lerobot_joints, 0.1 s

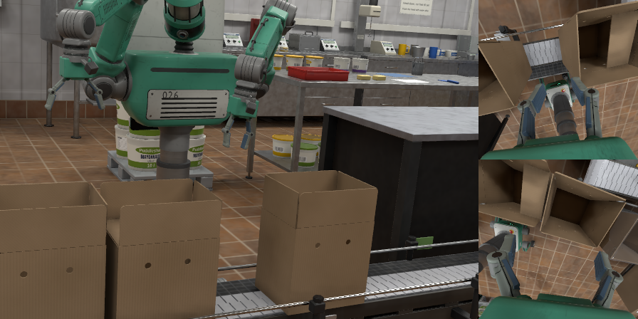R joints 153 -11 -43 104 29 -65 -50, 425 -472 599, 0 0 -100, 0 -100 0, 116. L joints 138 -9 39 84 -16 -54 42, 495 -31 507, -1 -13 -99, -3 -99 13, 46. Torso joints 222. Camera 2077 -924 887, -84 49 -23, 48 87 7
{"right_j1.pos": 153.1, "right_j2.pos": -11.1, "right_j3.pos": -42.6, "right_j4.pos": 103.9, "right_j5.pos": 28.6, "right_j6.pos": -65.1, "right_j7.pos": -49.7, "right_grip.pos": 100, "left_j1.pos": 137.9, "left_j2.pos": -8.9, "left_j3.pos": 38.6, "left_j4.pos": 83.6, "left_j5.pos": -16.0, "left_j6.pos": -54.4, "left_j7.pos": 41.8, "left_grip.pos": 39, "t1.pos": 222.0}

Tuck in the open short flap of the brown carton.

{"right_j1.pos": 153.1, "right_j2.pos": -11.1, "right_j3.pos": -42.6, "right_j4.pos": 103.9, "right_j5.pos": 28.6, "right_j6.pos": -65.1, "right_j7.pos": -49.7, "right_grip.pos": 100, "left_j1.pos": 132.2, "left_j2.pos": -9.4, "left_j3.pos": 38.2, "left_j4.pos": 82.7, "left_j5.pos": -16.1, "left_j6.pos": -48.0, "left_j7.pos": 39.8, "left_grip.pos": 5, "t1.pos": 222.0}
